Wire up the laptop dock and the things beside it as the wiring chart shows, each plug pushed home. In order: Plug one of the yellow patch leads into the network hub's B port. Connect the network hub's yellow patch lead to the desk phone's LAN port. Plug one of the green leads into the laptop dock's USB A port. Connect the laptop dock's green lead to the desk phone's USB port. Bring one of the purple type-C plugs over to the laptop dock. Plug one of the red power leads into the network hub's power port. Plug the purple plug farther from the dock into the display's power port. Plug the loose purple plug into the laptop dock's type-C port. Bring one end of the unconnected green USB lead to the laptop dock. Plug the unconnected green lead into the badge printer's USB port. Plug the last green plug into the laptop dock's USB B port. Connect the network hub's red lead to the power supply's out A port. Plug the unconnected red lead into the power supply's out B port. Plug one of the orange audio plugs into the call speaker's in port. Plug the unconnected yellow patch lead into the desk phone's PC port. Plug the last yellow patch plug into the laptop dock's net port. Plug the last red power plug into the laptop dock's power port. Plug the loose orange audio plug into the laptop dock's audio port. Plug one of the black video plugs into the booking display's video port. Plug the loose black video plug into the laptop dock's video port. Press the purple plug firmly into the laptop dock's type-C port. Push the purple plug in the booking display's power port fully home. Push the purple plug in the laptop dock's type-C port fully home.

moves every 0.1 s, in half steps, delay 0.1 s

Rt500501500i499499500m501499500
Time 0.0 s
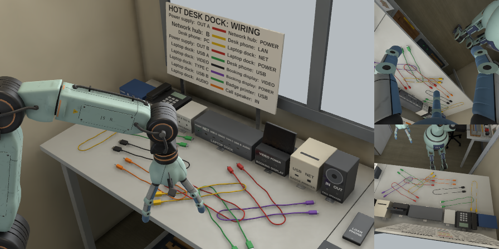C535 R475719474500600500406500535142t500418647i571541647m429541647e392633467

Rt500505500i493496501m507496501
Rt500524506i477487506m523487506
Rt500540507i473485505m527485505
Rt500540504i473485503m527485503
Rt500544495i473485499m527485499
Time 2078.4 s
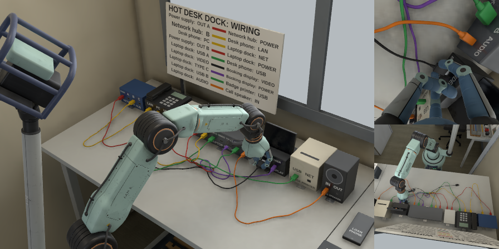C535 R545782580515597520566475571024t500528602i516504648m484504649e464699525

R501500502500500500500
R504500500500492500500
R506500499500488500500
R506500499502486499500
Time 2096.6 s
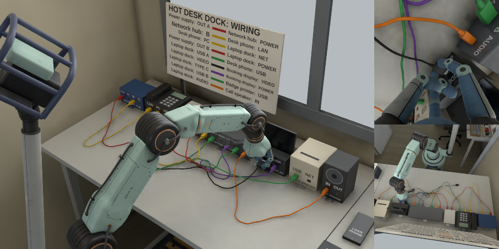C535 R546782580514597520564476573023t500528602i516502648m485501648e465701525

hold
R501500502
R500500500
R500500500
R499500498
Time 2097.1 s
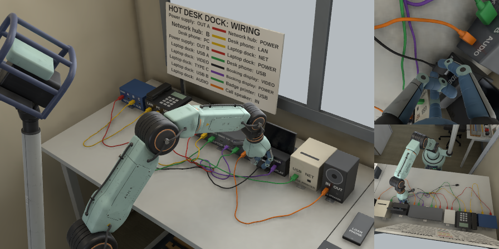C535 R546782580514597520564475573023t500528602i516502648m485502648e465700525

hold
hold
hold
hold
hold
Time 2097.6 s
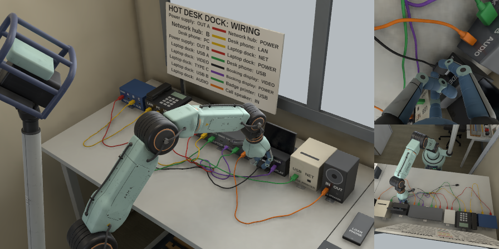C535 R546782580514597520564475573024t500528602i516503648m485503648e465700525

R500500500
R499500498
hold
hold
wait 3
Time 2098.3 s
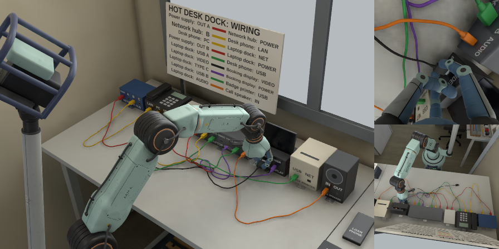C535 R546782580514597520564475573024t500528602i516504648m485504649e464699524

R499500498
hold
hold
hold
hold
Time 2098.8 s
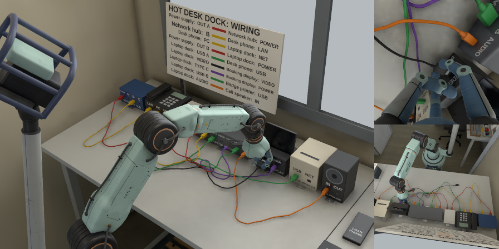C535 R546782580514597520564475573024t500528602i516504649m485504649e464699524

hold
hold
R499500498
hold
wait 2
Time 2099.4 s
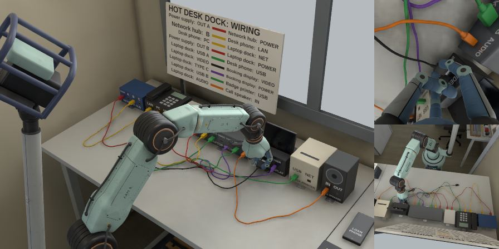C535 R545782579514597520564475573024t500528602i516505649m485504649e464699524

hold
hold
hold
R499502498
hold
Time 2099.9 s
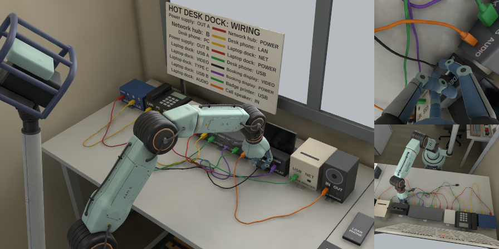C535 R545782579514597520564475573024t500528602i516505649m485504649e464699524

hold
hold
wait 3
R501500502
R503500505
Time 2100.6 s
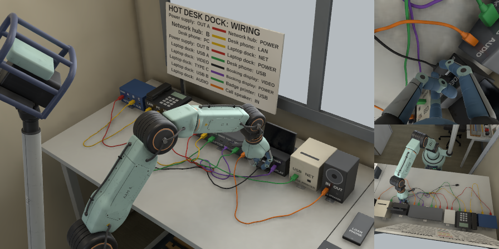C535 R545782579514597520564475573024t500528602i516505649m485504649e464699524

R506500506
R507500508
R507500508
R508500507
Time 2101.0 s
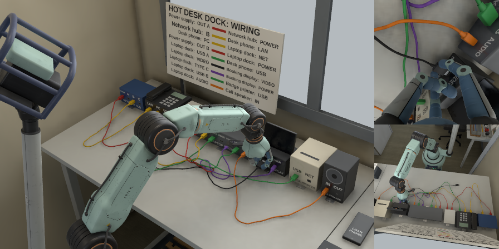C535 R546782580514597520564476573024t500528602i516504649m485502648e465700525

R508498507
hold
R505500504
hold
